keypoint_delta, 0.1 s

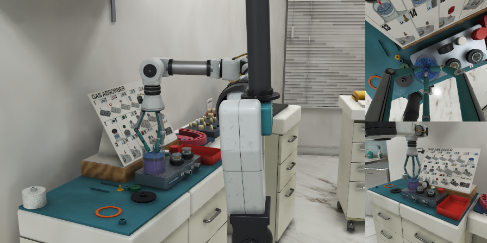R -110 522 1689, 0 100 0, 99 0 15, 26, tips 0 -19 199, 17 10 199, -17 10 199. Base. Camera 665, 0 24 97, 100 1 0

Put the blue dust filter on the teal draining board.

R500511500508499502493499500t500504500i496498500m504497500
